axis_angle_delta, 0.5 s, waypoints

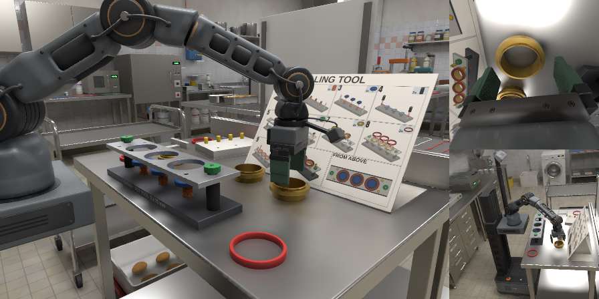R 534 -336 60, -1 1 -100, -94 -35 1, 94. Base. Camera 24 -754 273, 60 76 -24, 78 -62 -1

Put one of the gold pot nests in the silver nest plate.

position: 0.6 0.1 -2.7; rotation: 0.05 -0.14 -0.99 0.1
base: 0.0 0.0 0.0
